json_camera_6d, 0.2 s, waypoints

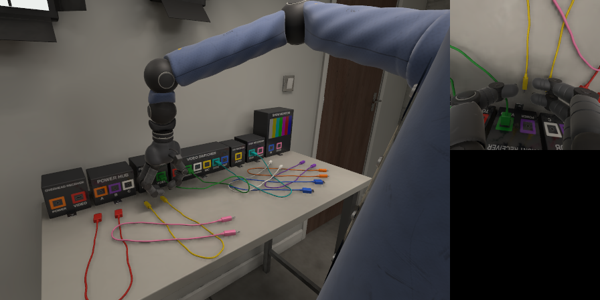R -195 130 785, -7 91 41, -74 22 -63, 21, tips 0 -23 159, 15 21 160, -15 21 160. Base. Camera 423, 0 -95 -33
{"arm": {"position": [-0.195, 0.130, 0.785], "rotation": [0.668, 0.349, -0.658, -0.741, 0.222, -0.634], "gripper": 0.021, "thumb": [0.000, -0.023, 0.159], "index": [0.015, 0.021, 0.160], "middle": [-0.015, 0.021, 0.160]}, "base": [0.000, 0.000, 0.000]}

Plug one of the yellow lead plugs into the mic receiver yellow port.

{"arm": {"position": [-0.196, 0.143, 0.789], "rotation": [0.655, 0.344, -0.673, -0.752, 0.209, -0.625], "gripper": 0.022, "thumb": [0.000, -0.023, 0.159], "index": [0.015, 0.021, 0.161], "middle": [-0.015, 0.021, 0.160]}, "base": [0.000, 0.000, 0.000]}
